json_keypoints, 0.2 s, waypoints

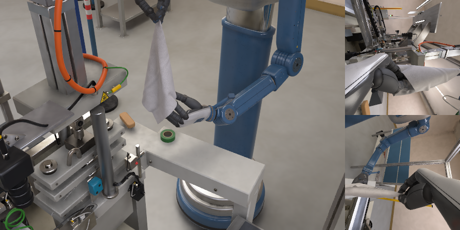R 727 65 532, 38 59 -71, -82 58 4, 0, tips 22 67 173, 31 81 179, 6 66 175, -18 70 173, -39 73 155. L 711 90 224, 21 -81 55, -98 -20 9, 0, tips 21 -60 177, 29 -76 180, 5 -71 178, -18 -70 173, -39 -73 155. Camera 1650 828 1087, -62 -47 -63, -60 80 -1
{"right": {"points": [681.3, -4.9, 617.3, 735.5, 59.5, 531.2, 719.2, 71.1, 531.9], "thumb": [22.1, 66.8, 173.3], "index": [31.2, 81.1, 178.8], "middle": [5.7, 66.2, 175.4], "ring": [-17.8, 69.6, 172.7], "little": [-39.4, 73.1, 155.1]}, "left": {"points": [685.1, 186.9, 158.1, 700.8, 87.6, 224.5, 720.3, 91.5, 222.7], "thumb": [21.3, -59.9, 177.0], "index": [29.4, -76.2, 179.7], "middle": [5.2, -70.5, 178.2], "ring": [-17.8, -69.8, 172.9], "little": [-39.5, -72.7, 155.4]}}

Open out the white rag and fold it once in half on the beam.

{"right": {"points": [676.1, 8.8, 621.8, 734.7, 59.9, 529.8, 720.3, 73.8, 530.6], "thumb": [25.6, 90.1, 162.1], "index": [28.4, 59.0, 170.6], "middle": [6.2, 62.4, 173.3], "little": [-38.8, 73.5, 155.0]}, "left": {"points": [686.8, 192.0, 159.8, 701.5, 91.8, 225.0, 721.1, 95.6, 223.3], "thumb": [25.6, -96.3, 160.5], "index": [27.7, -51.9, 169.9], "middle": [6.5, -61.3, 173.5], "ring": [-17.8, -69.7, 172.9]}}
